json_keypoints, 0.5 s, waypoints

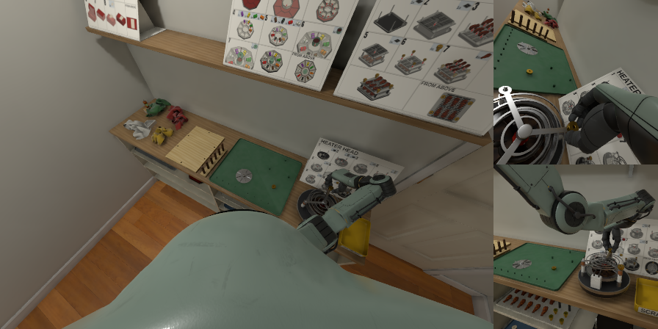R 446 -497 1012, 1 0 -100, 96 29 0, 17, tips 20 37 148, 30 74 150, 8 72 149, -14 52 67. Base. Camera 100 -8 1807, 56 -5 -83, -10 -100 0
{"arm": {"points": [445.7, -496.6, 1131.6, 428.8, -502.2, 1011.5, 463.9, -491.7, 1011.7], "thumb": [20.1, 36.9, 148.3], "index": [30.4, 73.6, 149.9], "middle": [7.6, 71.7, 149.5], "ring": [-13.5, 52.1, 67.5]}, "base": [0.0, 0.0, 0.000]}

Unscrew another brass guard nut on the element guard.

{"arm": {"points": [447.1, -496.5, 1131.2, 438.4, -503.0, 1011.2, 455.3, -489.1, 1011.2], "thumb": [19.0, 50.9, 144.3], "index": [29.4, 67.6, 148.1], "middle": [7.6, 67.6, 147.8], "ring": [-13.5, 52.2, 67.5]}, "base": [0.2, 0.0, 0.000]}
